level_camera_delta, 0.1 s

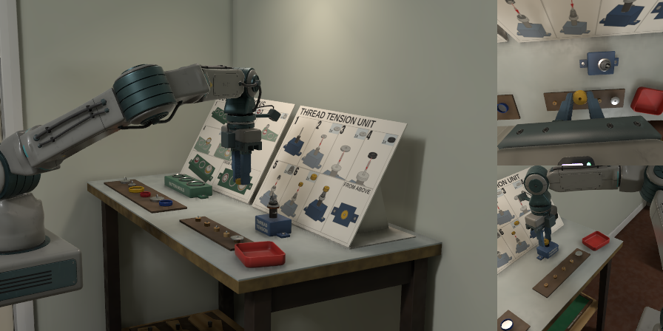R -16 346 1645, 1 100 1, 51 0 -86, 26. Camera 469, 0 19 98, 100 0 0

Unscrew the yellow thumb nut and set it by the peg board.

R461520514501517501492
